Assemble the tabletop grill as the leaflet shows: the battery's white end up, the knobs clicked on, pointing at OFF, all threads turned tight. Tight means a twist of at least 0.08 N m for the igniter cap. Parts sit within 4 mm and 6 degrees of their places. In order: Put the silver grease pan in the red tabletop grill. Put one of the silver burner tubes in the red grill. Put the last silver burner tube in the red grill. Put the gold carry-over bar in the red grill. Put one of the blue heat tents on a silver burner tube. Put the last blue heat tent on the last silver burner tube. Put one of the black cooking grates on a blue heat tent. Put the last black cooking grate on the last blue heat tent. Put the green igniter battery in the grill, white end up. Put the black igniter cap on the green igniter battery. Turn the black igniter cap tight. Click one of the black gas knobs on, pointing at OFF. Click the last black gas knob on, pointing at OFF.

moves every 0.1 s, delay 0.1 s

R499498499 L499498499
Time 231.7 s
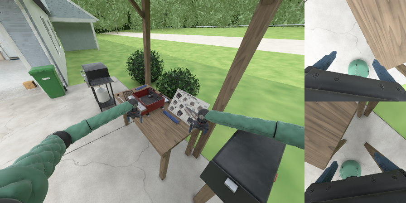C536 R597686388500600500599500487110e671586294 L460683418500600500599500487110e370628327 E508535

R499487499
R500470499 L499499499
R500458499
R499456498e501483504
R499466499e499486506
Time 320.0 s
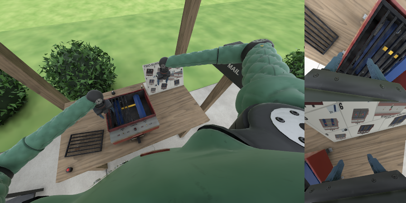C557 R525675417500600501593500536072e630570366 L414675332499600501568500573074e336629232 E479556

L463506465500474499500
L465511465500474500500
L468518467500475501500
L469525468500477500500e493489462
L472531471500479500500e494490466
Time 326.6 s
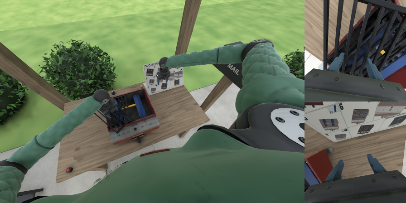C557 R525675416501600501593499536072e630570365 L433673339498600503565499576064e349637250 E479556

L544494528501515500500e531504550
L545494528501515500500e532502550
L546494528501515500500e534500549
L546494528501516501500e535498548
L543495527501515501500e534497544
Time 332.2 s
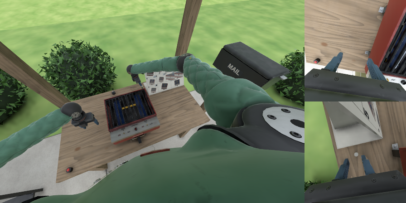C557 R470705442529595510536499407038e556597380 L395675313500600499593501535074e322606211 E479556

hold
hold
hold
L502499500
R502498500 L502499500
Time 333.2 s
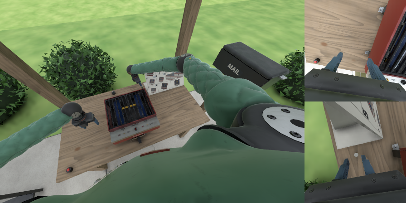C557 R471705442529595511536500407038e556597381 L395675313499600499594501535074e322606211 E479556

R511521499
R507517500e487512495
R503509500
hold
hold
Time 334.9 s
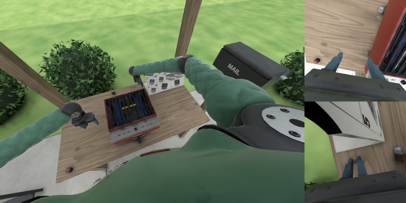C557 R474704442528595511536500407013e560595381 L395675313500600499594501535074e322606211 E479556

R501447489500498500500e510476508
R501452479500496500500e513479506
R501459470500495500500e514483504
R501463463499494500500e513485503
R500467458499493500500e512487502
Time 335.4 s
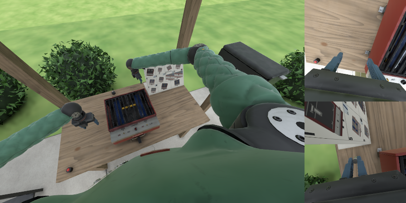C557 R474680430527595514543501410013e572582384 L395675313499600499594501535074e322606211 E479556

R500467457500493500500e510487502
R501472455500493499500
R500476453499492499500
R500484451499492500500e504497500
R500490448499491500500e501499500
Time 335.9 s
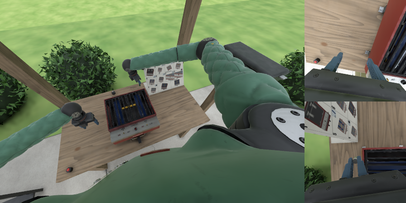C557 R473666406525595518556501417013e581576385 L395675313500600499594501535074e322606211 E479556

R500495448499491500500e498502500
R500498447500491500500e495504500
R500499446500491500500e494505500
R500499446500491500500
R499499446499491500500
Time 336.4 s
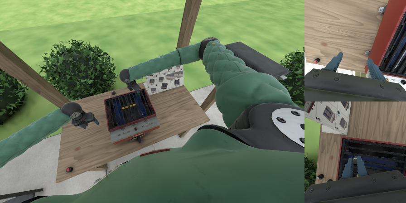C556 R473665378521595522569501428013e581577385 L395675313500600499594501535074e322606212 E479556

R500500447499491499500e487507501
R500500447500491499500e484507501
R499499446500491500500e483508501
R500499446500491500500e481511500
R500499448500491500500e479511500
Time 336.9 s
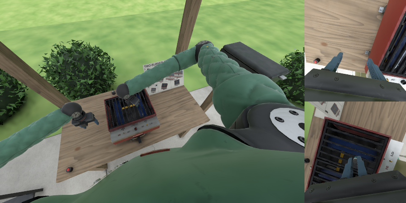C556 R472665349518595525580501441013e573581385 L395675313500600499594501535074e322606212 E479556

R500499447499491500500e477512499
R500500447499491500500e474514498
R500503448500491500500e471516497
R500506449500492500500e469518496
R499509457500493500500e473518495
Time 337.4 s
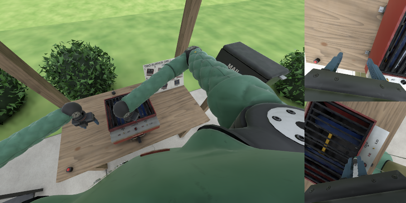C556 R471666321513595528589501455013e559589384 L395675313499600499594501535074e322606212 E479556

R501512469500495500500e480515495
R501508485e491508497
R502503494499499500500 L502499500
hold
hold
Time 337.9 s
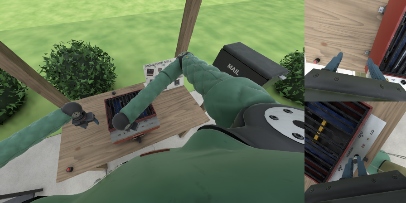C556 R471670313512595528591500459013e554594382 L395675314499600499594501535074e322607213 E479556

R502507500
R503515499
R503516499501500500500
R502512499
R501510499500500500500
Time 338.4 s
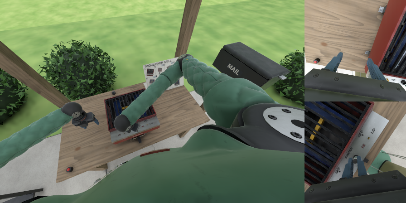C556 R472676313512595528591500459013e554597381 L395675314499600499594501535074e322607212 E479556

R501509499e499502500
R501506500
R501501500
hold
hold
R502506499
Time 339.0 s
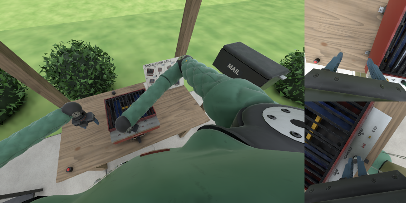C556 R472679313513595528591500459013e554599381 L395675314499600499593501535074e322607213 E479556

R501512499
R501515499
R502514499e499504498
R502510499
hold
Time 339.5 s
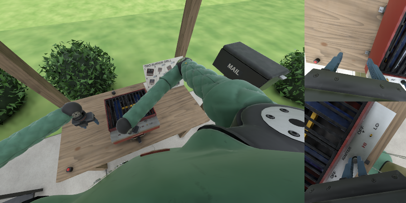C556 R472686313512595528591500459013e554602379 L395675314499600499594501535074e322607213 E479556

hold
hold
R501498500500500500519
hold
hold
hold
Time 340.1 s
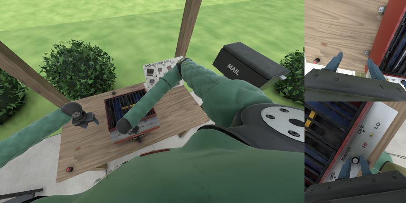C556 R472687313513595528591500459032e554602379 L395675314499600499594501535074e322607213 E479556

R502492499 L498501494500500500480
R502480499 L491507484
R508472502499500501500 L484513473
R520472506498500501500e527479508 L479518464501500500500
R533479512496500502500e545475507 L477520460
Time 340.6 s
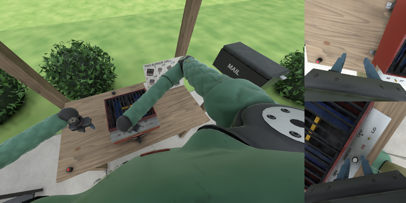C556 R476677315512596527591500459032e560597381 L389681303500600500593500535054e320601201 E479556

R543490516495500502500e562478503 L475520459
R547498518494500502500e569481497 L476520461
R547500519494500503500e571479493 L475520461
R547501520494500503500e572478488 L474521460
R546500519494500502500e571477484 L474521459
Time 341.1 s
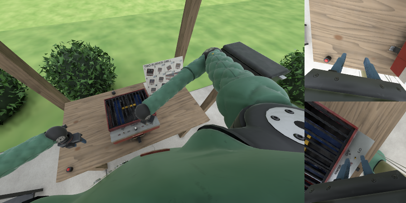C556 R496675324507598517591501459032e589587381 L375691284500600500594500535054e317588185 E479556

R547500519494500502500e570477478 L473522458
R546500517494500503500e567476474 L474521460
R547500518494500503500e565475470 L475521460
R546500519494500503500e561476467 L475520460
R543501517495501502500e552480468 L476519463
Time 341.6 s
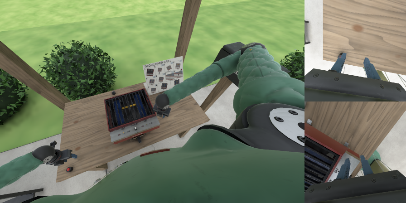C556 R523675336502600505591501460032e635572364 L359705260500600500594500535054e317571171 E479556

R535499513496500502500 L481515470
R523499509497500501500 L488510480
R511500504 L495504490500500500500
hold
R501499500500500500500
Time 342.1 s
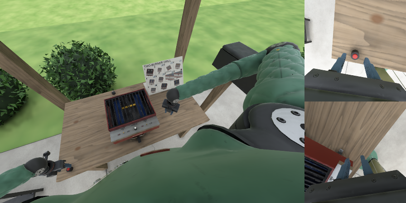C556 R533675340500600500591500459032e646568356 L352710251500600500594500535054e316567169 E479556

hold
hold
hold
hold
R501500498 L501498499
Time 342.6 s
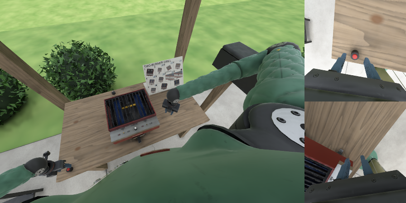C556 R533675340500600500591500459032e647568355 L353710251500600500594500535054e316567169 E479556

L501498499
hold
hold
L503507496
L504515493500499500500
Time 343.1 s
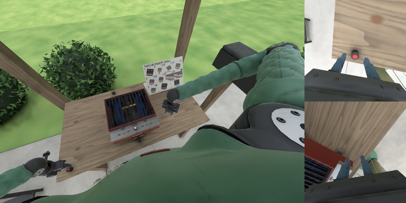C556 R533676340500600500591500459032e647568355 L353711251500600500594500535054e317567169 E479556

L504519495
L502519498
L501517499
L501512499
L501506499
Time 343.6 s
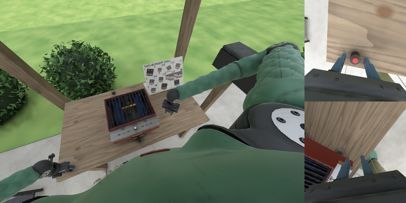C556 R533675340500600500591500459032e647568355 L354721249500600500593500536054e317574171 E479556

L502501500
hold
L501498499500500500460
L501498499500500500460
L501499499500500500460
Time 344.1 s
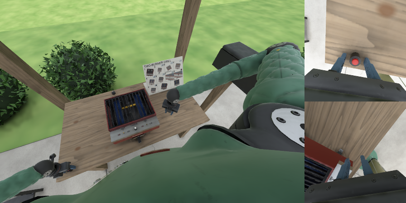C556 R533675340500600500591500459032e647568355 L354722249500600500593500536054e317575171 E479556

hold
hold
L501498500500500500460
L501498500500500500469
hold
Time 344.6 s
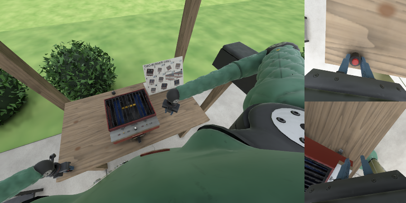C556 R533675340500600500591500459032e647568355 L354722249501600500593500536030e317575171 E479556

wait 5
L500499500
hold
hold
hold
L501476499
L502458499
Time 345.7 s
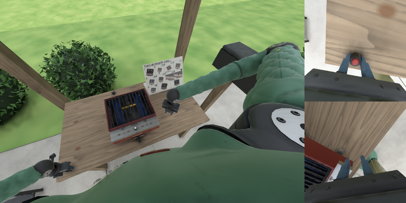C556 R533675340500600500591500459032e647568355 L354719249500600500593500536030e317573170 E479556

L502467499
L502489500
hold
hold
hold
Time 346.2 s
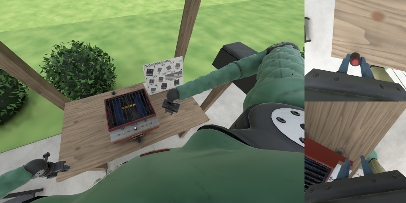C556 R533676340500600500591500459032e647568355 L353711250500600500593500536030e316566169 E479556

hold
B498503495
B491511482
B481522464
B474531450
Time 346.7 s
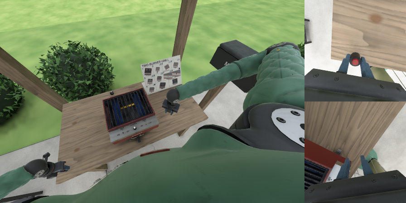C557 R533676338500600500591500459032e646568352 L353710248500600500593500536030e316566165 E479556

B469537441
B468539440
B471535446
B478525459
B487515474
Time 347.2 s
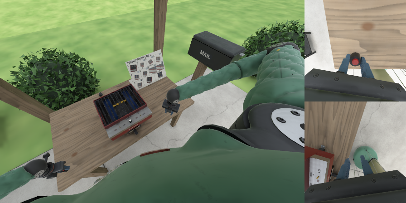C556 R533675341500600501591501459032e645568362 L353711251501600501593499536030e318566170 E479556

hold
hold
hold
hold
hold
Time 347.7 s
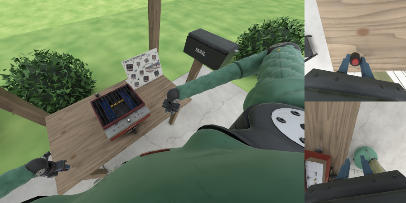C557 R533676339499600500591500459032e647568353 L353710249500600500593500536030e316566167 E479556

hold
hold
hold
hold
hold
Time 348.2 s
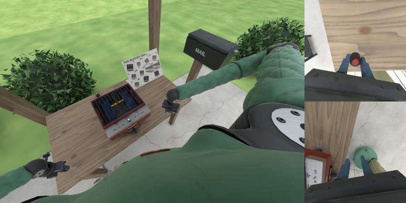C556 R533675340500600500591500459032e647568356 L354711250501600500593499536030e317566169 E479556

R502499499 L511492507500496500500
L521486514500491500500
L530480521500487500500
L535476525500485500500
L538475528500484500500
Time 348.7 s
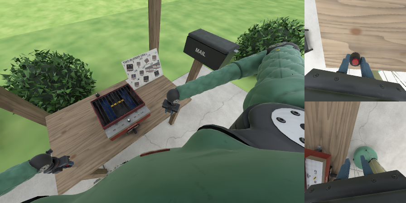C556 R533675339500600500591500459032e647568355 L365703258501600500585499552030e316571171 E479556

L539475529500484500500
L538475529500484500500
L538475529500483501500
L539475528500483501500
L538475528500484500500
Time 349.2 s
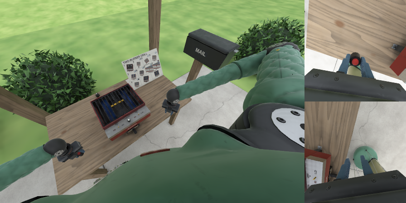C556 R533675339500600500591500459032e647568355 L383692273500600500567500574030e317583177 E479556

L538476528500484500500e505537530
L538476529500483500500
L539475529500483500500
L539476528500484500500
L539479528500484500500
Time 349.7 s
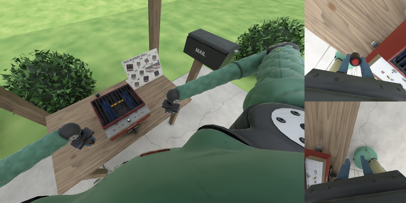C556 R533676339500600500591500459032e647568355 L405678290500600500539500592030e322607196 E479556

L540483530500483500500
L541490530500482500500e525546549
L542495532501481500500e530545551
L542498531501482500500e534543549
L543499531500482500500
